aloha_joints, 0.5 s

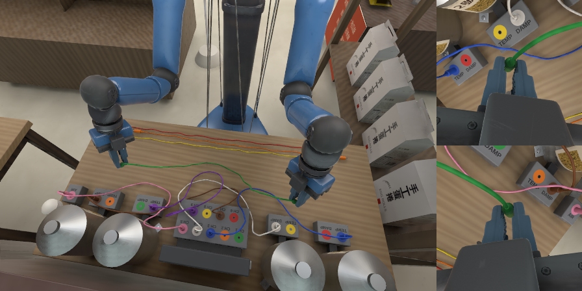R joints 9 27 107 1 -113 -58, 609 -297 981, 37 -5 -93, 69 -65 31, 12. L joints 0 34 97 -1 -112 -50, 649 222 982, 32 2 -95, -72 -65 -26, 13. Torso joints 632. Base. Camera 817 39 1541, -47 -8 -88, -14 99 -2
[0.003, 0.586, 1.693, -0.021, -1.950, -0.879, 0.13, 0.157, 0.479, 1.871, 0.010, -1.967, -1.007, 0.13, 0.632, 0.000, 0.000, 0.000]

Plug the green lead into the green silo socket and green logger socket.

[-0.072, 0.656, 1.521, 0.147, -1.690, -0.527, 0.00, 0.180, 0.578, 1.652, 0.255, -1.800, -0.720, 0.00, 0.632, 0.000, 0.000, 0.000]
